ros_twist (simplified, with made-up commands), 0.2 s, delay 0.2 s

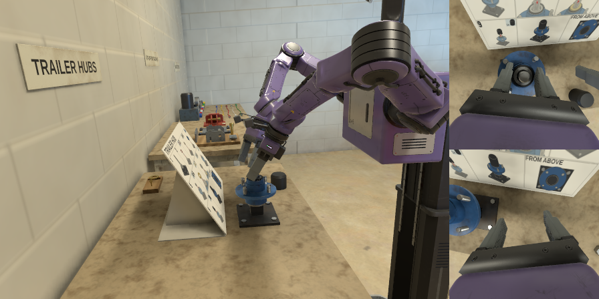R 498 -55 124, 39 17 -91, 40 -92 0, 77. L 482 120 144, 51 -8 -86, -19 -98 -2, 46. Base. Camera 511 990 461, 6 -96 -26, -100 -4 -7

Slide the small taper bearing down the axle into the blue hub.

right_twist: {linear: {x: 0.000, y: 0.000, z: 0.000}, angular: {x: 0.00, y: 0.00, z: 0.00}}
right_gripper: {position: 0.077}
left_twist: {linear: {x: 0.001, y: 0.001, z: 0.000}, angular: {x: 0.00, y: 0.00, z: 0.02}}
left_gripper: {position: 0.063}
cmd_vel: {linear: {x: 0.000, y: 0.000}, angular: {z: 0.00}}
